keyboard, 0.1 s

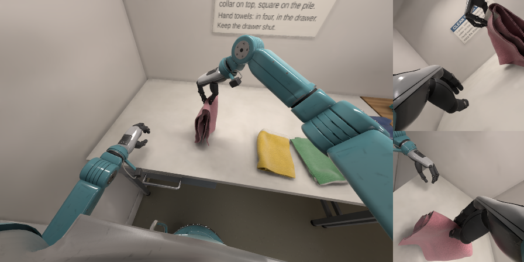R 38 327 434, -1 100 1, -90 -1 44, 4, tips 14 29 124, 21 47 125, 3 49 126. L -216 444 342, 11 79 60, -14 61 -78, 24, tips 15 -27 124, 21 -66 125, 4 -66 125. Base. Head 10 50. Camera 1368, 0 77 64, 100 0 0

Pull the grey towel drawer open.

R> d2 r2 w2 e2 x4 L> x1
